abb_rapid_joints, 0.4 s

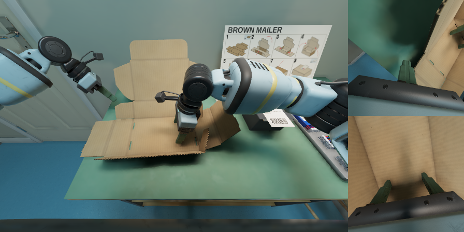R joints 121 23 -88 105 90 -80 -13, 473 -14 17, -1 21 -98, 100 7 0, 81. L joints 112 48 -67 80 104 -86 -23, 602 255 59, 1 -49 -87, -81 -51 28, 0. Torso joints 293. Base. Head 0 50. Camera 225 0 389, 65 0 -76, 0 -100 0
T_ROB_R: MoveAbsJ [121.0,23.3,-87.5,104.7,90.0,-80.2,-12.7], vmax, fine, tool0;
T_ROB_R: g_MoveTo 80.7;
T_ROB_L: MoveAbsJ [111.7,47.8,-67.4,80.0,104.3,-86.0,-23.3], vmax, fine, tool0;
T_ROB_L: g_MoveTo 0.0;
Set_torso [292.8];
Set_base [0.0,0.0,0.0];
Set_head [0.1,49.7];

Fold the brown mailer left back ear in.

T_ROB_R: MoveAbsJ [120.8,23.3,-87.8,104.9,89.4,-79.9,-12.5], vmax, fine, tool0;
T_ROB_R: g_MoveTo 80.5;
T_ROB_L: MoveAbsJ [108.1,45.5,-66.7,79.3,106.2,-87.8,-35.5], vmax, fine, tool0;
Set_base [-0.1,0.0,0.0];
